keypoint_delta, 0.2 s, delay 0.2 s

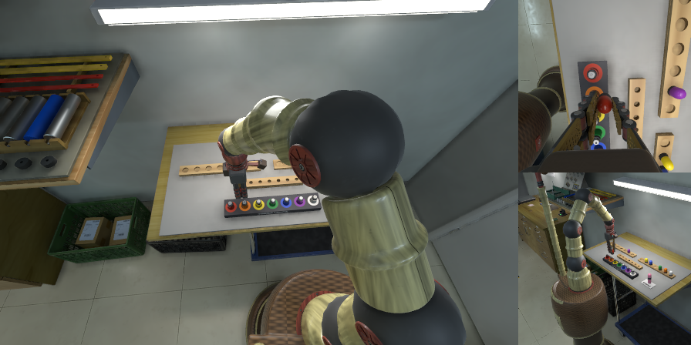R -66 742 410, 1 100 0, -9 0 100, 25. Camera 861, 0 83 55, 100 0 0

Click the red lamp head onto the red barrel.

R456505471495499524500499475
